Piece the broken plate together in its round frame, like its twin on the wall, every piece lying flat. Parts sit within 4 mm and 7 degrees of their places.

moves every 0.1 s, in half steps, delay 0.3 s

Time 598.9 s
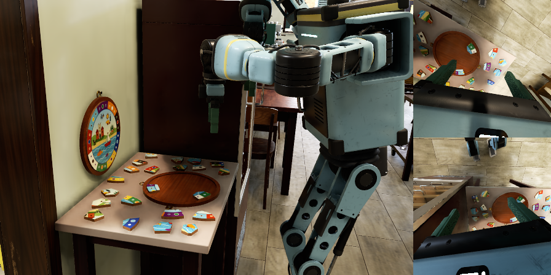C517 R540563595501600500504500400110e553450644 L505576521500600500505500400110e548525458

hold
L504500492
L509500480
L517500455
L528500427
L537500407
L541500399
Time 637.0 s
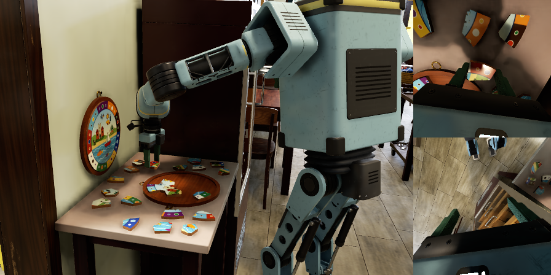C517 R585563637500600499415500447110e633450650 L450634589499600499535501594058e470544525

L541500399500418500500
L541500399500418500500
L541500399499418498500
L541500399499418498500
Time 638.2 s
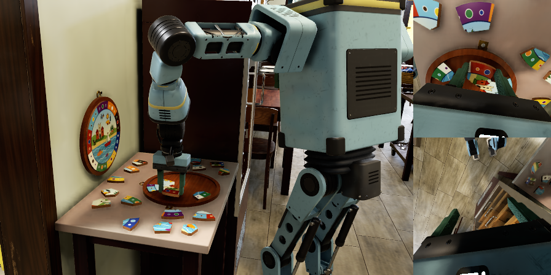C517 R585563637500600499415500447110e633450650 L475635528499600499401499514058e477512491

hold
hold
hold
hold
hold
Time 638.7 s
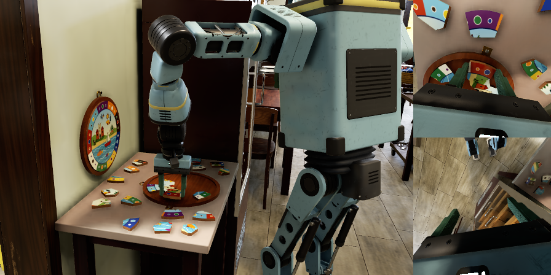C517 R585563637500600499415500447110e633450650 L475635526499600499400499510058e477512491

hold
L501504502
L501508502
L500508500
L500508503
L501506504
L501504504
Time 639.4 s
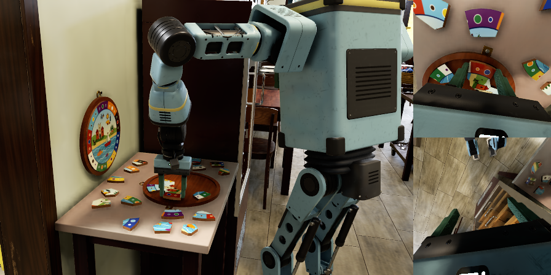C517 R585563637500600499415500447110e633450650 L475636527499600499400499510058e477513491

L500504500
L500506500
L500506500
hold
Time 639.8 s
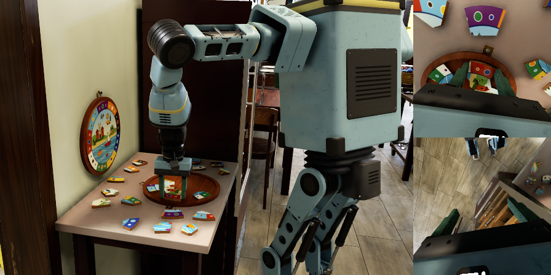C517 R585563637500600499415500447110e633450650 L475638527499600499400499510058e477515491

hold
L502500499
hold
hold
hold
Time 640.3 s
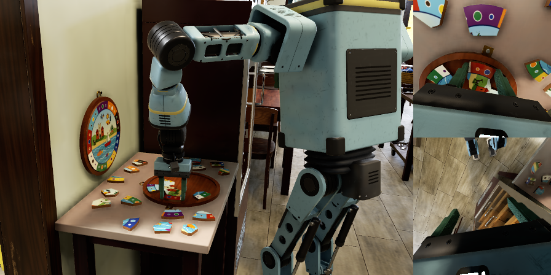C517 R585563637500600499415500447110e633450650 L475639527499600499400499510058e477516492

L500500500500500500505
hold
hold
hold
L500494500
